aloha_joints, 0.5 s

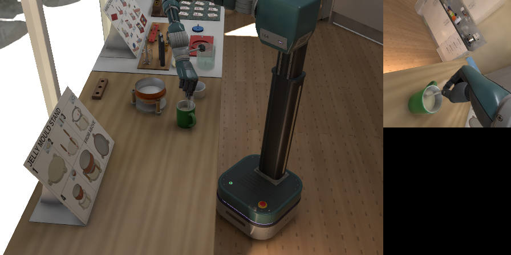R joints 92 66 -109 121 88 -27 -25, 471 -109 151, 24 9 -97, 29 94 16, 0, tips 16 41 124, 16 53 126, 6 45 62, -10 43 56, -22 42 51. Torso joints 766. Base. Camera 1513 922 1168, -56 -54 -63, -70 71 2
[1.607, 1.160, -1.911, 2.111, 1.538, -0.477, -0.435, 0.00, 0.016, 0.041, 0.124, 0.016, 0.053, 0.126, 0.006, 0.045, 0.062, -0.010, 0.043, 0.056, -0.022, 0.042, 0.051, 0.766, 0.000, 0.000, 0.000]

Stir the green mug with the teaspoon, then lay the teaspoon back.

[1.594, 1.142, -1.888, 2.057, 1.612, -0.486, -0.510, 0.00, 0.020, 0.062, 0.115, 0.021, 0.029, 0.115, 0.006, 0.045, 0.062, -0.010, 0.043, 0.056, -0.022, 0.042, 0.051, 0.766, 0.000, 0.000, 0.000]
